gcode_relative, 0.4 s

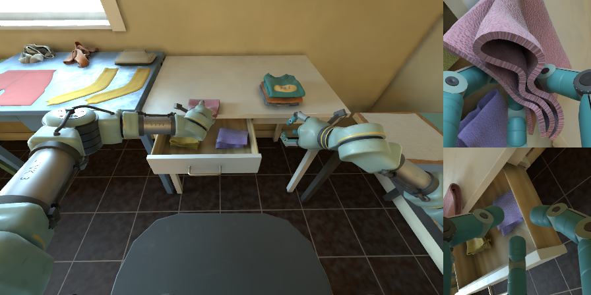R 534 -229 889, 78 24 -57, -55 -17 -82, 28, tips 0 -22 147, 19 11 147, -19 11 147. L 702 77 822, 87 0 -50, 50 0 87, 13, tips 0 17 145, 12 -7 145, -11 -7 144. Base. Head 0 49. Camera 104 -1 1294, 66 0 -75, 0 -100 0

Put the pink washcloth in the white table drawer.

T1 G91 G1 X0.0 Y0.0 Z0.0 A0.0 B0.0 C0.0 S27.9
T2 G91 G1 X-26.8 Y-5.7 Z3.4 A0.0 B3.2 C0.0 S0.0
T2 M100 (thumb) 0.0 -1.4 -0.6
